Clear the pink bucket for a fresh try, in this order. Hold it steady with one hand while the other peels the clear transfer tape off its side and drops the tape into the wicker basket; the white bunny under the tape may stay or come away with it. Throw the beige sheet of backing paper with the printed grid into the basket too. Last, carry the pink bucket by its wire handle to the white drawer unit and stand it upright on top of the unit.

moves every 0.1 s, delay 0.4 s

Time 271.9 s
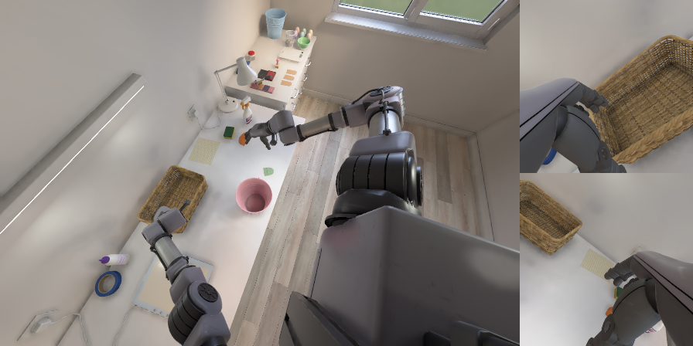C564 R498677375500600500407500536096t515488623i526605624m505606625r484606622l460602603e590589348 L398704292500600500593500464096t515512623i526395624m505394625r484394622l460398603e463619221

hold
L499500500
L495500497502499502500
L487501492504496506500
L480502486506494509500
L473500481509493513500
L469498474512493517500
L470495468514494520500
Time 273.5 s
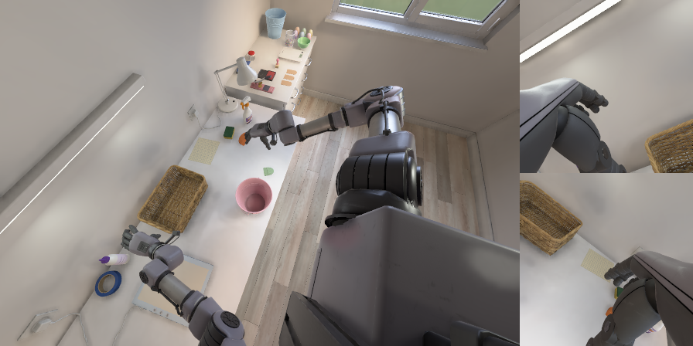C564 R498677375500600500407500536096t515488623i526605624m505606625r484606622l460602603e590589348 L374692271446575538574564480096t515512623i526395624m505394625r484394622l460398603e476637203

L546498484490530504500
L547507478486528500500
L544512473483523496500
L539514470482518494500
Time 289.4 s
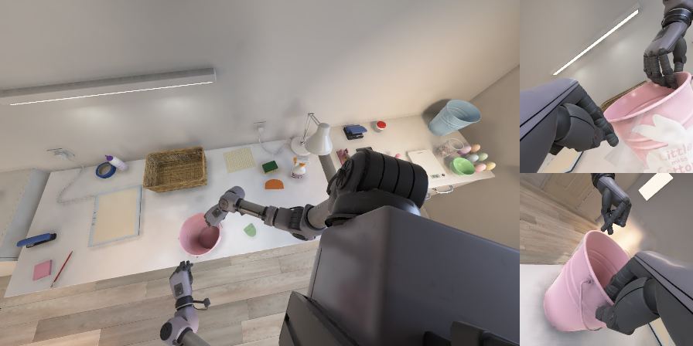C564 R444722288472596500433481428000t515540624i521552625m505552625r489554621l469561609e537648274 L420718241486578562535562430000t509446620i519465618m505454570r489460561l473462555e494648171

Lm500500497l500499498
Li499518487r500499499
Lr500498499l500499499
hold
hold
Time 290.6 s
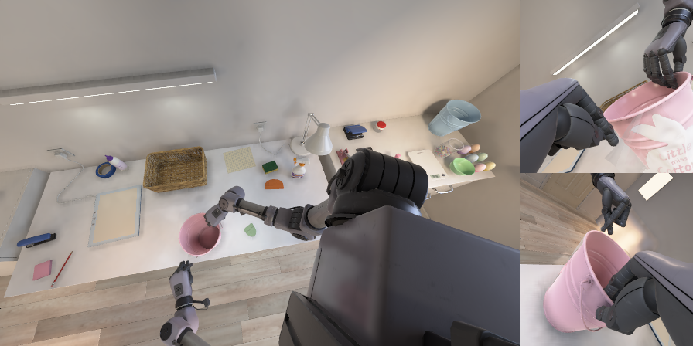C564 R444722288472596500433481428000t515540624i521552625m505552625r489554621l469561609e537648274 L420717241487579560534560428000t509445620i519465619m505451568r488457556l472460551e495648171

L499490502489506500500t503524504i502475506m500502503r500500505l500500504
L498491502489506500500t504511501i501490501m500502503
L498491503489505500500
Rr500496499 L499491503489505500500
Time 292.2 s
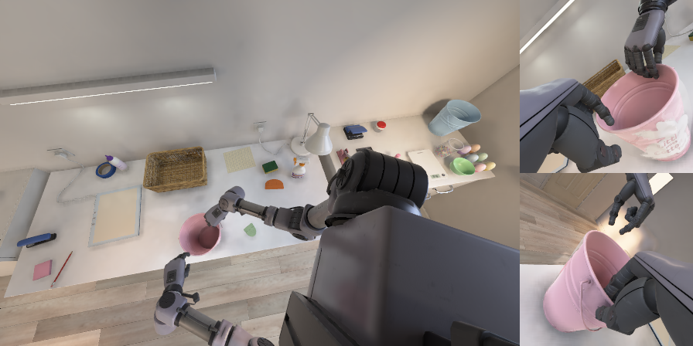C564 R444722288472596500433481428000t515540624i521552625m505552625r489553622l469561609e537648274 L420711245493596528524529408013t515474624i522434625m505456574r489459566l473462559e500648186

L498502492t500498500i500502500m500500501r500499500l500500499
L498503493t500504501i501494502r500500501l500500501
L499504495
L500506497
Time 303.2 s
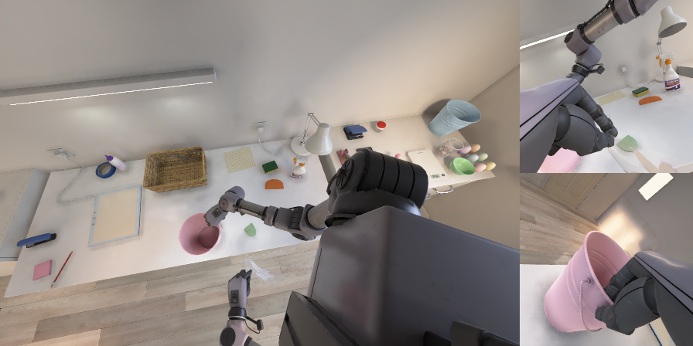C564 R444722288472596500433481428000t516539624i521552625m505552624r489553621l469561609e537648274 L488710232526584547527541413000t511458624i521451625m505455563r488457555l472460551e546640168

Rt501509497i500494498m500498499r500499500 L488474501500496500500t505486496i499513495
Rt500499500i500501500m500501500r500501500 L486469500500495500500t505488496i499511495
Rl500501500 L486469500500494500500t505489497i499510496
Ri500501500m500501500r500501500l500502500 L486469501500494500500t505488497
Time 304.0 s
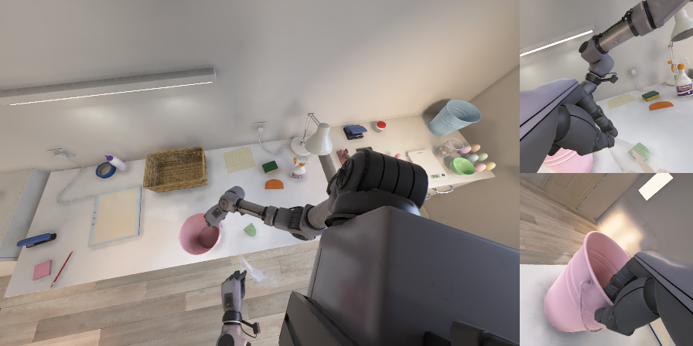C564 R444722288472596500433481428001t516537624i521554626m505553625r489554622l469561609e537648274 L483697232523584549533541415000t511458625i520452625m505455563r488457555l472460551e549638168

R513464502t500487500i501513500m500512501r499511500l498511500 L481472501500494500500
R519466511500500498500t499487501i501512501m500513501r499512500l498510500 L478475501500494500500r500501501
R525471521500500496500t499489501i501511500m500512501r499510500l498511500 L475477501500493500500m500501501
R530479530500500494500t500490501i501511500m500512500r499511500l498512500 L474480502500492499500l500501501
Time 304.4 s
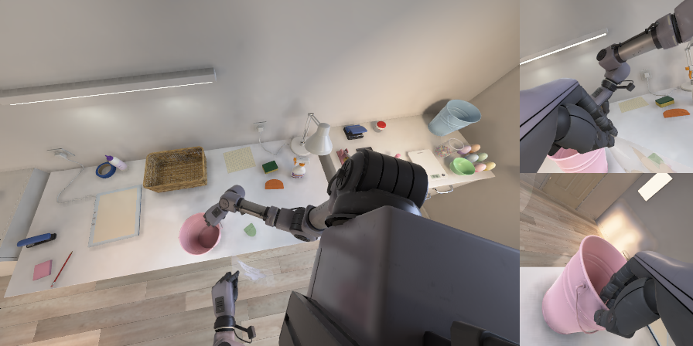C564 R446716288472596500433481428009t516533624i521558625m505557625r488559622l468566609e542649272 L475682233518584551541541418000t511458625i520452625m505455563r488457556l472460551e551637172

R532485535500500493500t500490500i501511500m500511500r499512500l498512500 L472483502500492499500
R533488537500500493500t500492500i501510500m500510500r499510500l498508499 L470485502500492500500
R532488537500500494500m500506500 L470486502499492501500
R534488538499500493500t500498500r500503500l500499500 L469486501499492500500
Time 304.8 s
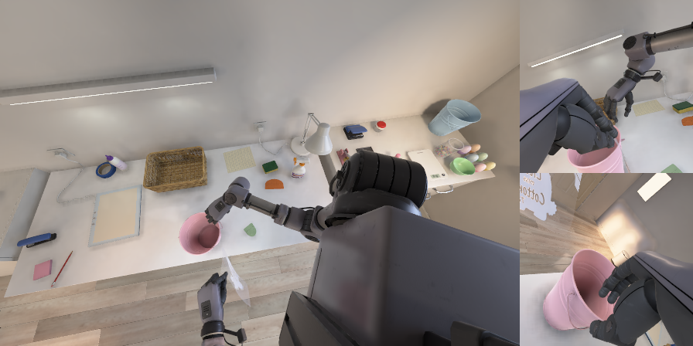C564 R453703292475597500433483428036t515520624i523571626m505571626r487571622l465578609e549649274 L467673233514584552548540422000t510459625i520453625m505455564r488458557l472460552e548639174

R533488539499501493500 L469487502500492500500
R532488537500501493500l500501500 L469487502500492500500
R534488537500500493500l499503499 L470487501499492500500r500500501
R534488538500500494500l500500499 L469486502499492500500
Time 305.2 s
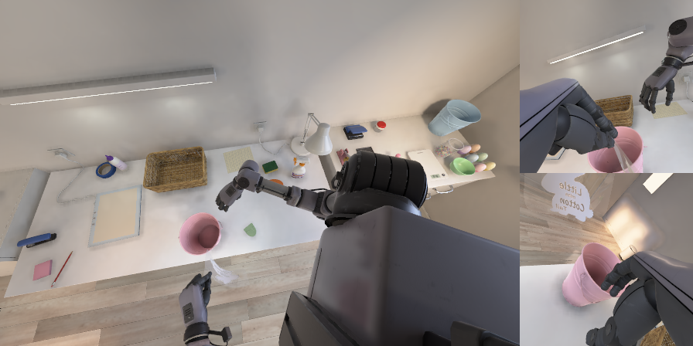C564 R468697307484599501431489428059t515510625i524584626m505584626r486583622l463588609e562647292 L454666234508584553557540428000t510459625i520453625m505456565r488458557l472461553e541642177

R531489535500500494500l500498500 L471487502499493500500
R519493522l500499500 L481492501
R506498507 L494498500500498501500
L500500498
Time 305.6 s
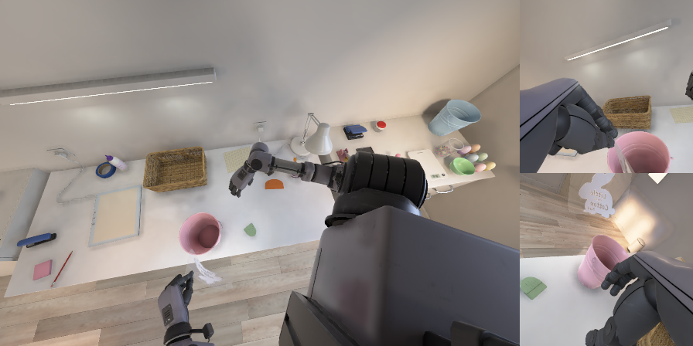C564 R484691326495600500430497429060t515509625i524584626m505584626r486584622l464587610e578631320 L439659235502585553566539436000t510459625i520453624m505456565r488458558l472461553e529646181

hold
hold
hold
L501501500
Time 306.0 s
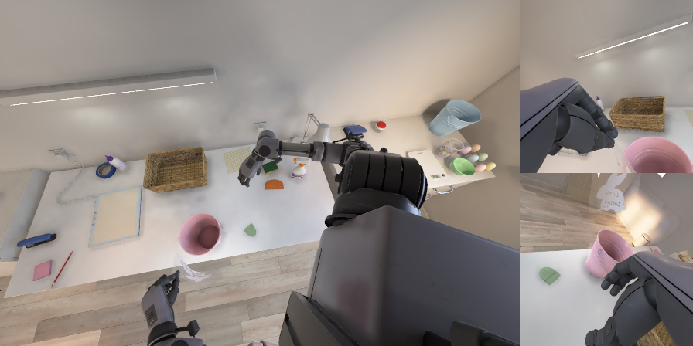C564 R491689333500600500430500429060t515509625i524584626m505584626r486584622l465581611e581624328 L432657235499585553569539439000t510459625i520453624m505456565r488458558l472461553e525647182

hold
L501500500
hold
hold
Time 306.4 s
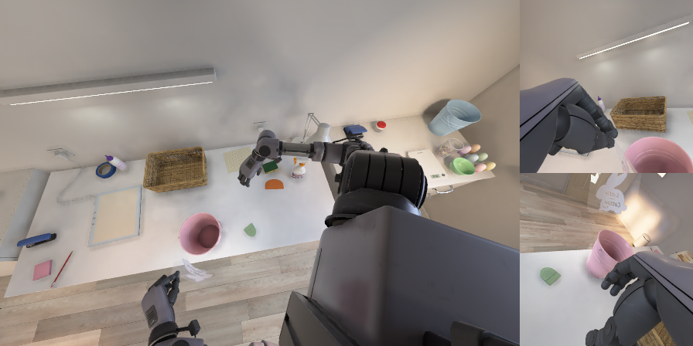C564 R491689333500600500430500429060t515509625i524584626m505584626r486584622l465581611e581624328 L432657235499585553569539439000t510459625i520453624m505456565r488458558l472461553e525647182

hold
hold
B501501499
B506502495
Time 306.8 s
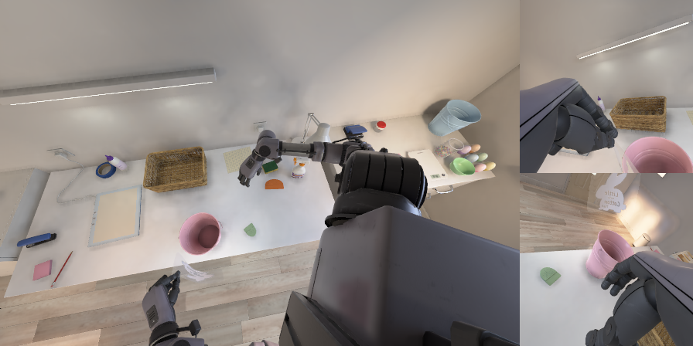C564 R491689333500600500430500429060t515509625i524584626m505584626r486584622l465581611e581624328 L433657235499585553569539439000t510459625i520453624m505456565r488458558l472461553e526647183

B513503490
B521505483
B529507477
B537509472
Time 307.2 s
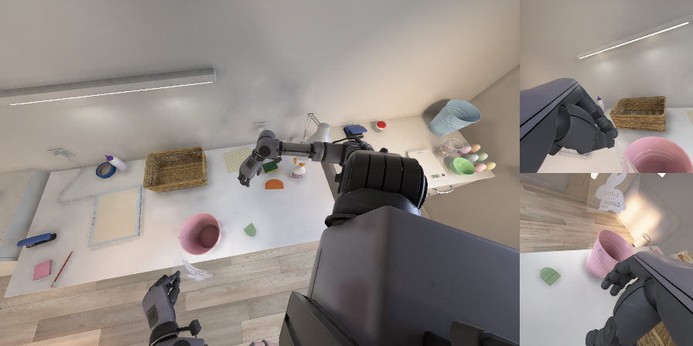C564 R491689333500600500430500429060t515509625i524584626m505584626r486584622l465581611e581624328 L433657235499585553569539439000t510459625i520453624m505456565r488458558l472461553e526647182

B544510466
B549511461
L500500500 B555512456
B560513453
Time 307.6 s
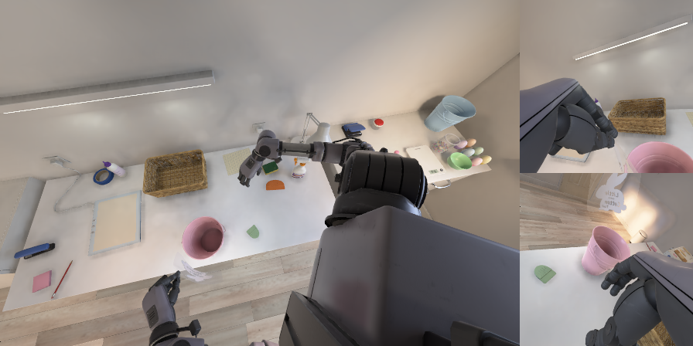C564 R491689333500600500430500429060t515509625i524584626m505584626r486584622l465581611e581624328 L433657235499585553569539439000t510459625i520453624m505456565r488458558l472461553e526647183

B563514451
B566514448
B568515445
B570515445
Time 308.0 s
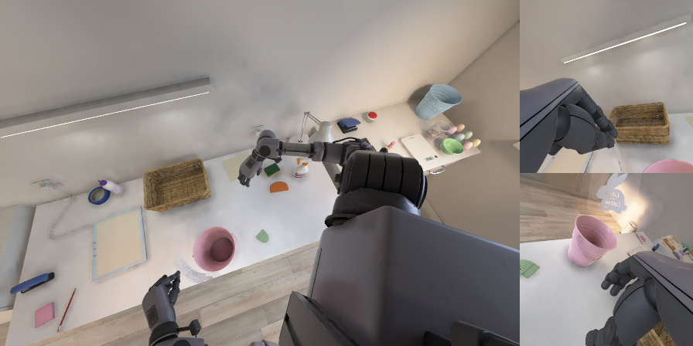C564 R491689333500600500430500429060t515509625i524584626m505584626r486584622l465581611e581624328 L433657235499585553569539439000t510459625i520453624m505456565r488458558l472461553e526646183

B570515445
B571514445
B567514447
B567514447
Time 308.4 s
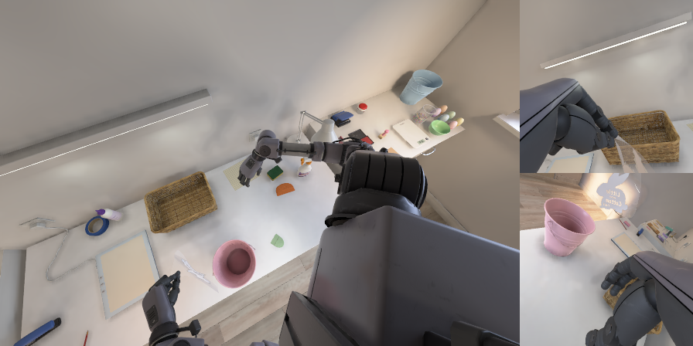C564 R491689333499600500430500429060t515509625i524584626m505584626r486584622l465581611e580624327 L433657235499585553569539439000t510459625i520453624m505456565r488458558l472461553e521647183

B564514449
B558513454
B554512457
B547511463
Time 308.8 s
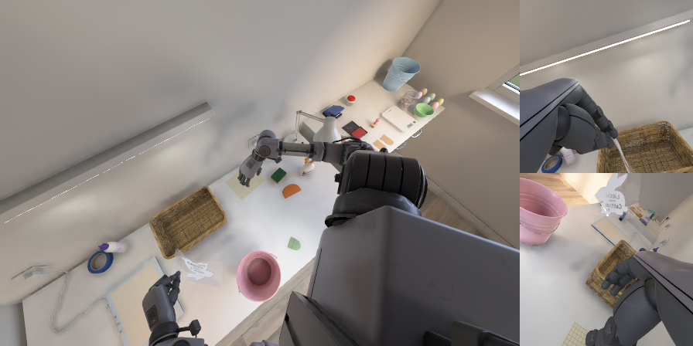C564 R491689333500600500430500429060t515509625i524584626m505584626r486584622l465581611e581624328 L433657235499585553569539439000t510459625i520454624m505456565r488458558l472461553e526647182

B542510466
B536508471
B528506478
B521505484
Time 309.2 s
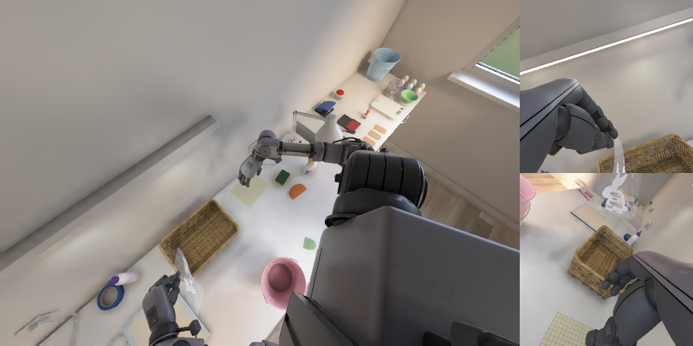C564 R491689333500600500430500429060t515509625i524584626m505584626r486584622l465581611e580624327 L433657235499585553569539439000t510459625i520454624m505456565r488458558l472461553e523647183

B513504490
hold
hold
hold
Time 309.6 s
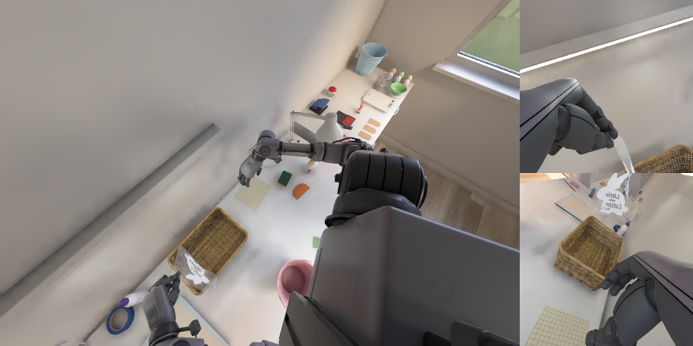C564 R491689333500600500430500429060t515509625i524584626m505584626r486584622l465581611e581624328 L433657235499585553569539439000t510459625i520454624m505456565r488458558l472461553e526647182

hold
hold
hold
hold
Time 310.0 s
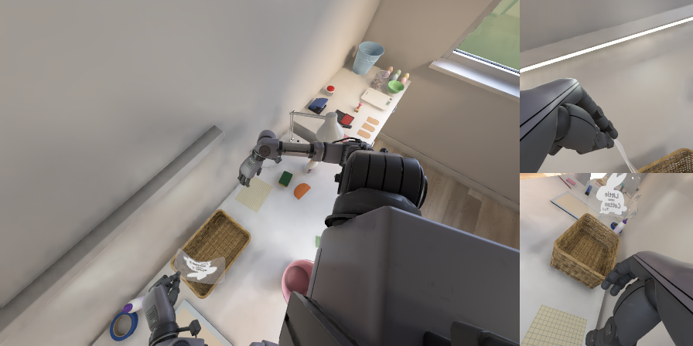C564 R491689333500600500430500429060t515509625i524584626m505584626r486584622l465581611e581624328 L433657235499585553569539439000t510459625i520454624m505456565r488458558l472461553e526647182

hold
hold
hold
hold
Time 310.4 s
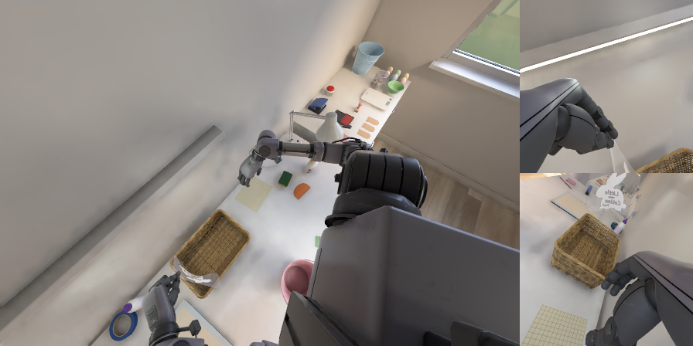C564 R491689333500600500430500429060t515509625i524584626m505584626r486584622l465581611e581624328 L433657235499585553569539439000t510459625i520454624m505456565r488458558l472461553e526647182

hold
hold
hold
hold
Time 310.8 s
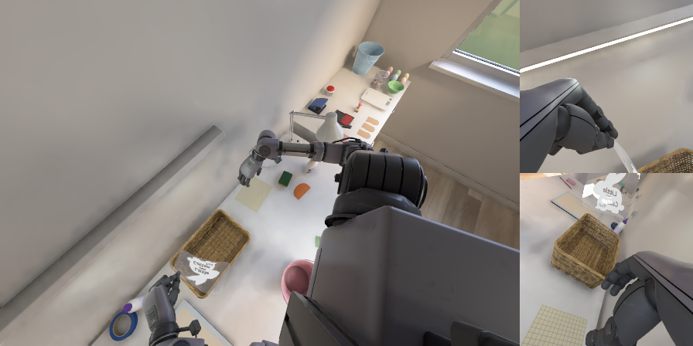C564 R491689333500600500430500429060t515509625i524584626m505584626r486584622l465581611e581624328 L433657235499585553569539439000t510459625i520454624m505456565r488458558l472461553e526647182

hold
hold
hold
hold
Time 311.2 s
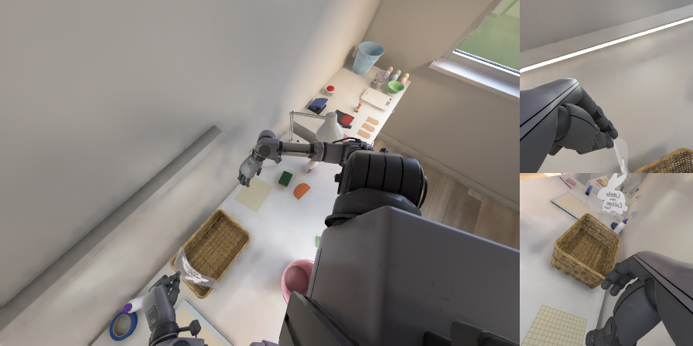C564 R491689333500600500430500429060t515509625i524584626m505584626r486584622l465581611e581624328 L433657235499585553569539439000t510459625i520454624m505456565r488458558l472461553e526647182

hold
hold
hold
hold
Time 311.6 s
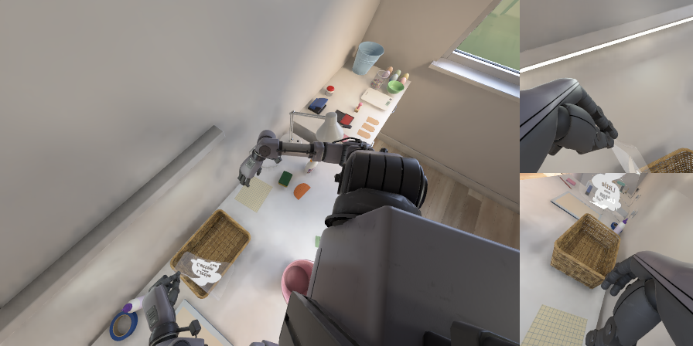C564 R491689333500600500430500429060t515509625i524584626m505584626r486584622l465581611e581624328 L433657235499585553569539439000t510459625i520454624m505456565r488458558l472461553e526647182

hold
hold
hold
hold
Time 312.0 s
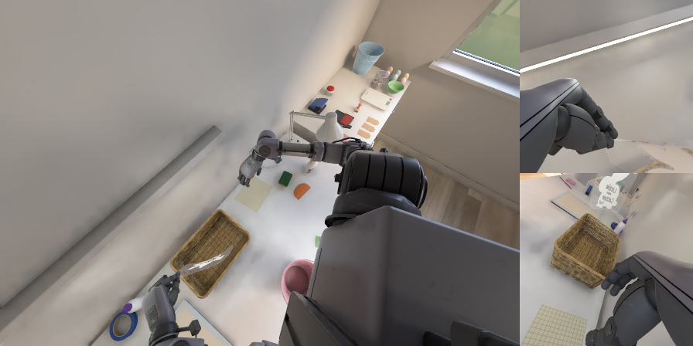C564 R491689333500600500430500429060t515509625i524584626m505584626r486584622l465581611e581624328 L433657235499585553569539439000t510459625i520454624m505456565r488458558l472461553e526647182

hold
hold
hold
hold
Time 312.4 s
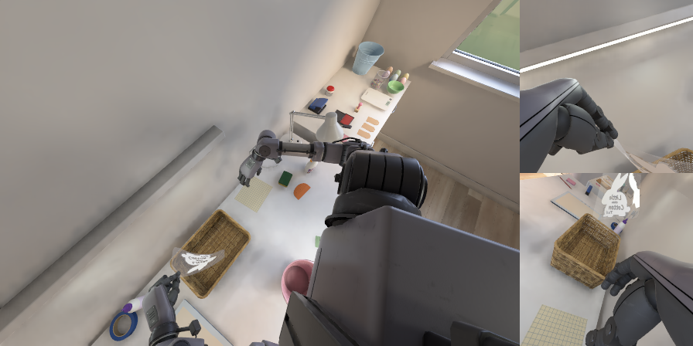C564 R491689333500600500430500429060t515509625i524584626m505584626r486584622l465581611e581624328 L433657235499585553569539439000t510459625i520454624m505456565r488458558l472461553e526647182

hold
hold
hold
hold
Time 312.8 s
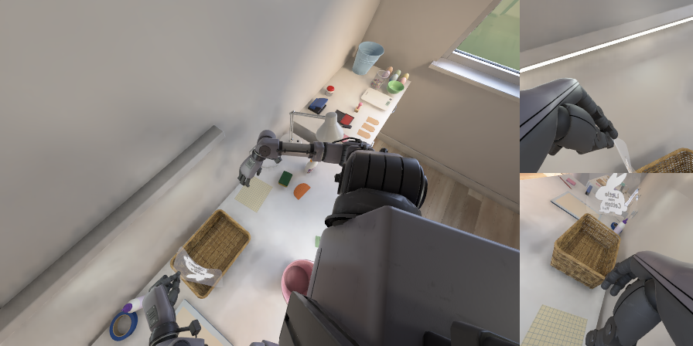C564 R491689333500600500430500429060t515509625i524584626m505584626r486584622l465581611e581624328 L433657235499585553569539439000t510459625i520454624m505456565r488458558l472461553e526647182

hold
hold
hold
hold
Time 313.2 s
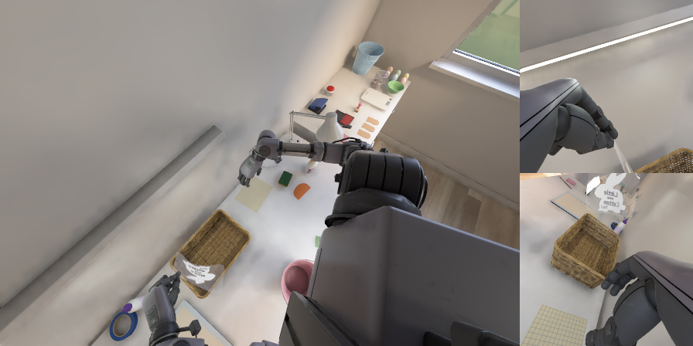C564 R491689333500600500430500429060t515509625i524584626m505584626r486584622l465581611e581624328 L433657235499585553569539439000t510459625i520454624m505456565r488458558l472461553e526647182

hold
hold
hold
hold
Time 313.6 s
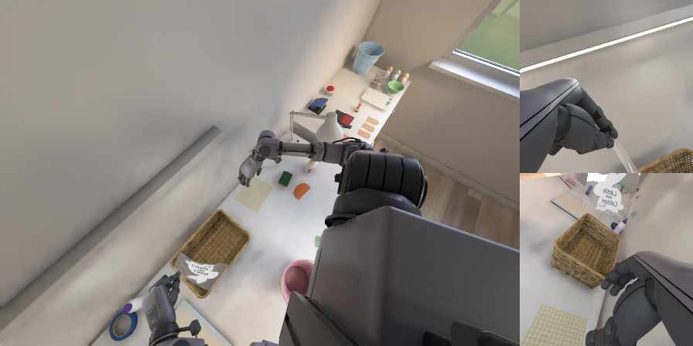C564 R491689333500600500430500429060t515509625i524584626m505584626r486584622l465581611e581624328 L433657235499585553569539439000t510459625i520454624m505456565r488458558l472461553e526647182

hold
hold
hold
hold
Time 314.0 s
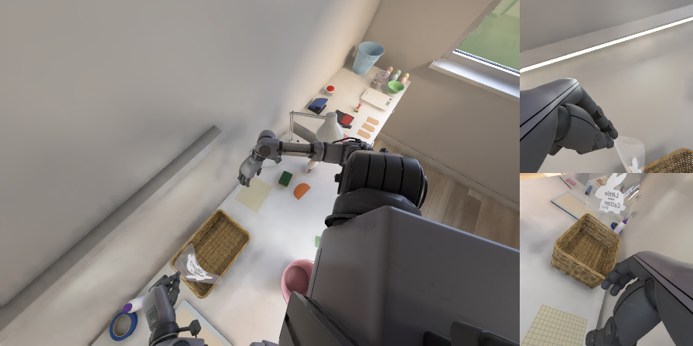C564 R491689333500600500430500429060t515509625i524584626m505584626r486584622l465581611e581624328 L433657235499585553569539439000t510459625i520454624m505456565r488458558l472461553e526647182

hold
hold
hold
hold
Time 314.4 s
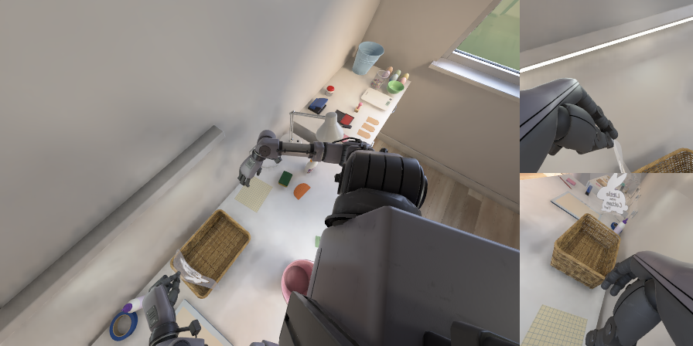C564 R491689333500600500430500429060t515509625i524584626m505584626r486584622l465581611e581624328 L433657235499585553569539439000t510459625i520454624m505456565r488458558l472461553e526647182

hold
hold
hold
hold
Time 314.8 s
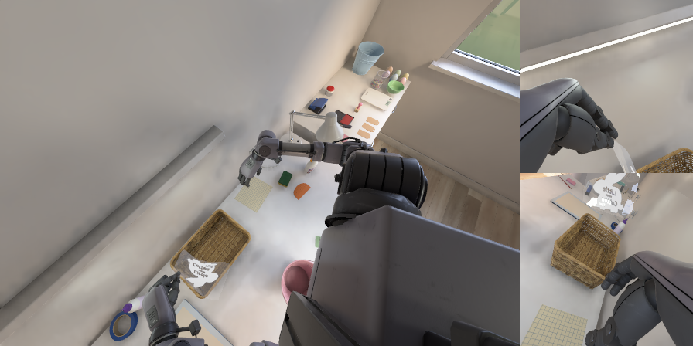C564 R491689333500600500430500429060t515509625i524584626m505584626r486584622l465581611e581624328 L433657235499585553569539439000t510459625i520454624m505456565r488458558l472461553e526647182

hold
hold
hold
hold
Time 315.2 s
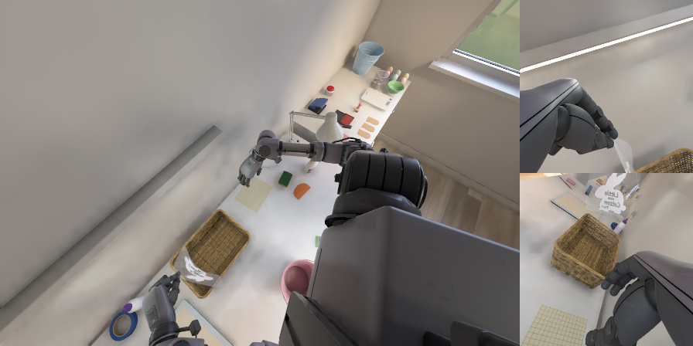C564 R491689333500600500430500429060t515509625i524584626m505584626r486584622l465581611e581624328 L433657235499585553569539439000t510459625i520454624m505456565r488458558l472461553e526647182

hold
hold
hold
hold
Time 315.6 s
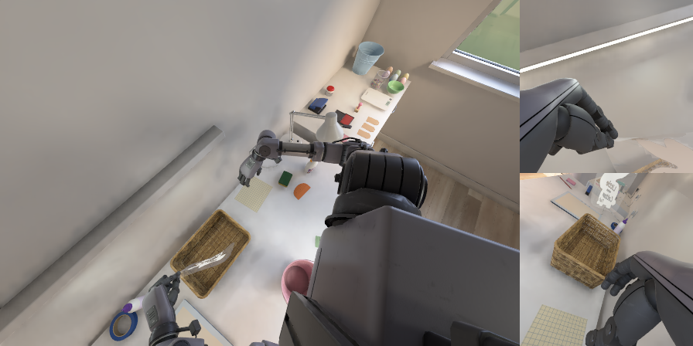C564 R491689333500600500430500429060t515509625i524584626m505584626r486584622l465581611e581624328 L433657235499585553569539439000t510459625i520454624m505456565r488458558l472461553e526647182

R500502500 L500502500
R500509500e500509500 L500509500e500509500
R500517500e500518500 L500517500e500518500
R500523500e500523499 L500523500e500522499
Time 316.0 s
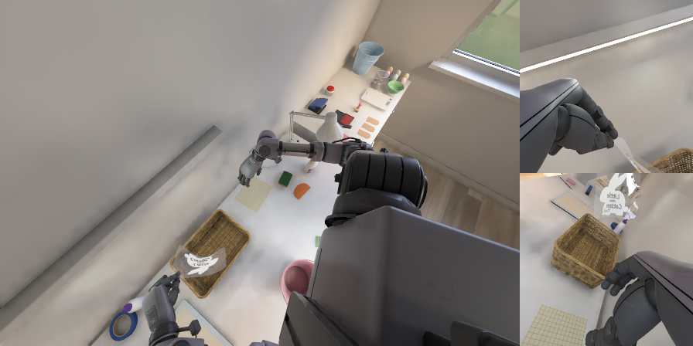C564 R491689333500600500430500429060t515509625i524584626m505584626r486584622l465581611e581624328 L433657235499585553569539439000t510459625i520454624m505456565r488458558l472461553e526647182

R500525500e499524497 L500524500e501521498
R500523500e499523498 L500523500e501521499
R500519500e501520501 L500519500e499521501
R500512501e502514505 L500511500e498518503
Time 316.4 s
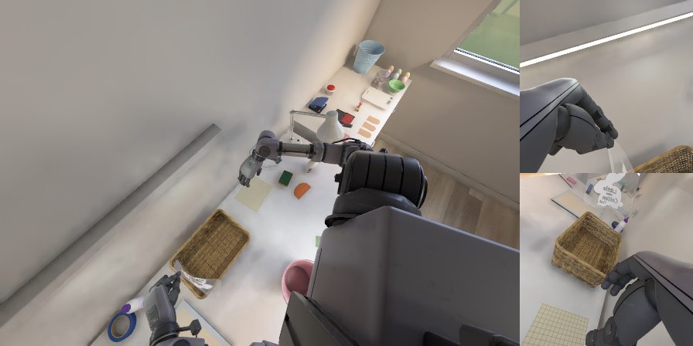C564 R491689333500600500430500429060t515509625i524584626m505584626r486584622l465581611e581624327 L433657235499585553569539439000t510459625i520454624m505456565r488458558l472461553e526647182

hold
hold
hold
hold
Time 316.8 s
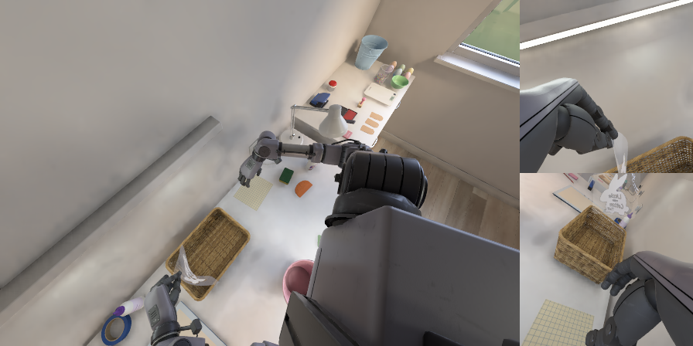C564 R491690333500600500430500429060t515509625i524584626m505584626r486584622l465581611e581625328 L433658235499585553569539439000t510459625i520454624m505456565r488458558l472461553e526647182

L500501500
hold
R500501500 L500501502500502500500
R501507500 L502503508500509500500
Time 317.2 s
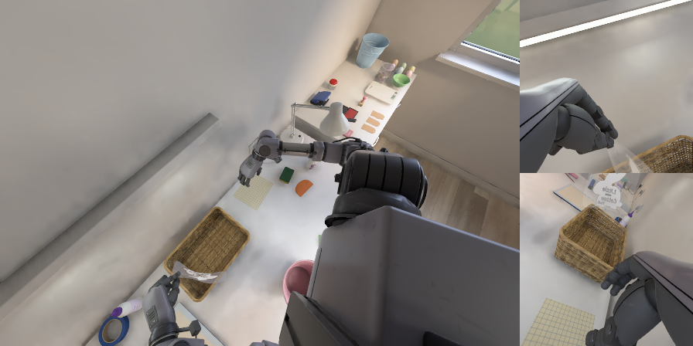C564 R491689333500600500430500429060t515509625i524584626m505584626r486584622l465581611e581624328 L433656235499585553569539439000t510459625i520454624m505456565r488458558l472461553e526647182

R501514501 L505506515500516500500
R501517502 L505506518500519500500
R501516503 L506506519500519500500
R501516502 L506507518500519500500
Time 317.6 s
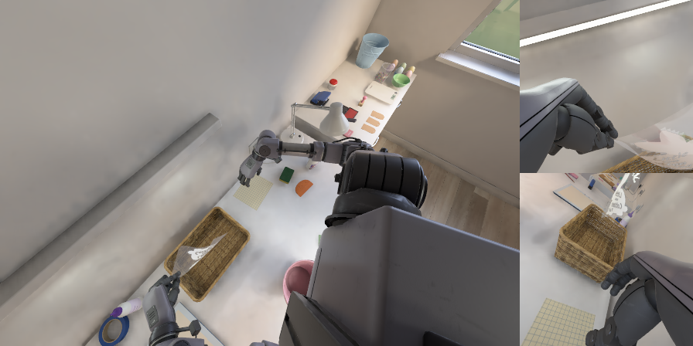C564 R491689333500600500430500429060t515509625i524584626m505584626r486584622l465581611e581625327 L433657236500585553568539438000t510459625i520454624m505456565r488458558l472461553e524647182

R502516502 L506508518500519500500
R502517501 L505511517500520500500
R502516502 L505517516501518499500
R501516502 L504531512500515499500
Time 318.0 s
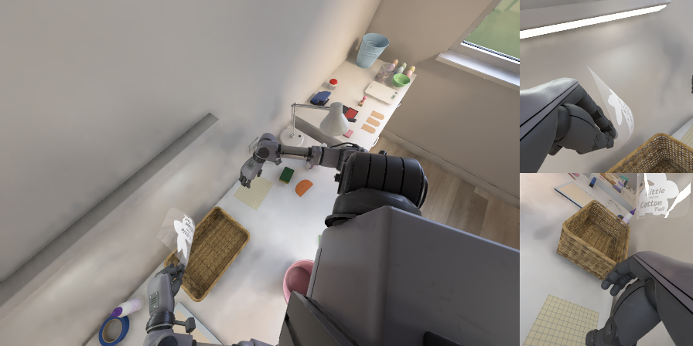C564 R492696334500600500430500429060t515509625i524584626m505584626r486584622l465581611e579629323 L436660243514585551548539422000t509459625i520454624m505456565r488458558l472461553e514648183

R502516502 L504544509500512500500
R502516502 L502549505500509500500
R502517502 L500550502500507500500
R501517502 L494547499500505501500
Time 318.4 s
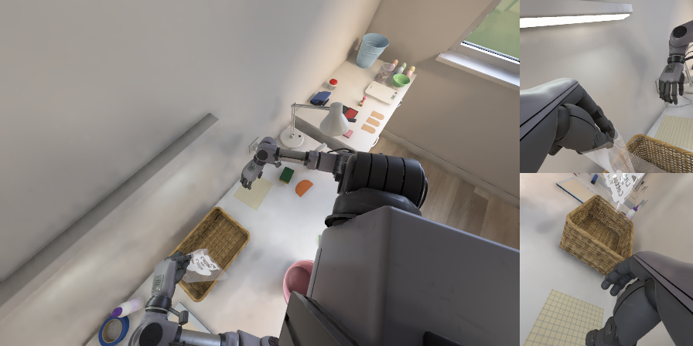C564 R492703335500600500430500429060t515509625i524584626m505584626r486584622l465581611e577631321 L439665249526585546528539412000t509459625i520455624m505456565r488458558l472461553e507648186

R501516502 L489543496500504501500
R501516502 L484539492i500505498
R502516502 L481536490
R502516502 L479534488
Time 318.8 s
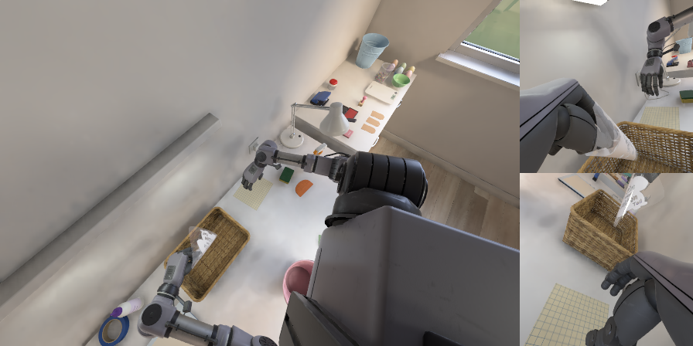C564 R493710336500600500430500429060t515509625i524584626m505584626r486584622l465581611e574634318 L440685252534584542514539409000t509458625i520455624m505456565r488458558l472461553e500648186

R501515502 L481530490
R500509501 L488518494
L496506498
hold
